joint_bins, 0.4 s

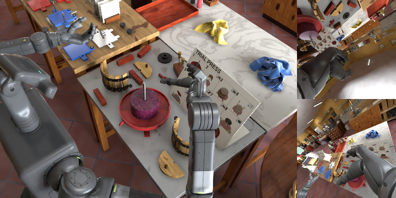R joints 68 49 -22 109 -85 72 -98, 446 -140 535, -7 95 -31, 99 4 -13, 96, tips 15 -12 123, 21 106 124, 4 106 125, -13 107 122, -28 104 102. L joints 100 112 -101 131 -3 -2 -83, 418 408 433, 79 -15 60, -55 29 79, 30, tips 15 -24 124, 21 -69 125, 4 -70 125, -12 -70 122, -28 -72 109. Torso joints 341. Base. Camera -13 -579 1185, 39 50 -78, 79 -62 0

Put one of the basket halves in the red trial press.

128 128 128 128 128 128 128 255 128 128 128 128 128 128 128 128 128 128 128 128 128 128 128 125 122 125 134 131 102 132 81 128 128 128 128 128 128 128 128 128 128 128 128 128 128 128 128 128 128 128
